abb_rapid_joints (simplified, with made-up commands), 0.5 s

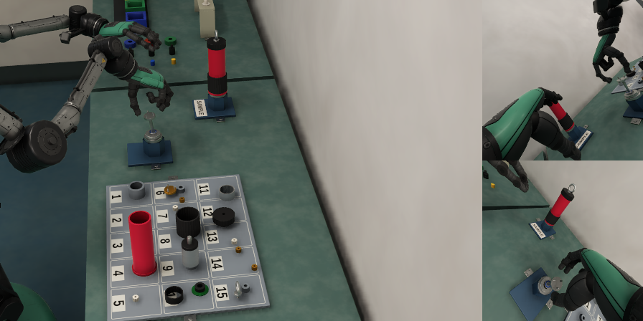R joints 35 16 -43 92 9 -79 44, 541 -55 135, -1 0 -100, 100 -2 -1, 46, tips 15 16 124, 23 77 125, 6 77 125, -10 40 66, -21 39 59. L joints 35 18 -7 52 104 -62 -92, 620 166 154, 39 -60 -70, -39 59 -71, 96, tips 15 12 123, 21 -106 124, 4 -106 125, -12 -107 122, -28 -104 102. Torso joints 341. Base. Camera -124 -1665 1184, 41 71 -58, 86 -50 0
T_ROB_R: MoveAbsJ [35.0,15.7,-43.1,92.1,8.7,-79.0,43.7], v10, fine, tool0;
T_ROB_R: g_MoveTo 45.9;
T_ROB_R: Set_thumb [15.0,16.3,124.4];
T_ROB_R: Set_index [23.3,77.4,125.4];
T_ROB_R: Set_middle [5.9,77.0,125.1];
T_ROB_R: Set_ring [-10.1,40.0,65.7];
T_ROB_R: Set_little [-21.5,38.6,59.5];
T_ROB_L: MoveAbsJ [34.6,18.3,-7.2,52.3,103.7,-62.0,-92.1], v10, fine, tool0;
T_ROB_L: g_MoveTo 96.0;
T_ROB_L: Set_thumb [15.1,12.0,123.1];
T_ROB_L: Set_index [21.1,-105.7,124.2];
T_ROB_L: Set_middle [4.0,-106.2,125.3];
T_ROB_L: Set_ring [-12.5,-106.9,121.5];
T_ROB_L: Set_little [-28.1,-104.4,102.2];
Set_torso [341.1];
Set_base [0.0,0.0,0.0];

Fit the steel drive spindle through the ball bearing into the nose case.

T_ROB_R: MoveAbsJ [34.4,15.5,-43.5,90.7,8.1,-77.2,44.0], v30, fine, tool0;
T_ROB_R: g_MoveTo 40.3;
T_ROB_R: Set_thumb [14.7,19.2,124.5];
T_ROB_R: Set_index [23.3,74.8,125.8];
T_ROB_R: Set_middle [5.9,74.5,125.4];
T_ROB_R: Set_ring [-10.1,40.0,66.5];
T_ROB_R: Set_little [-21.5,39.6,59.5];
Set_base [0.0,0.1,0.0];
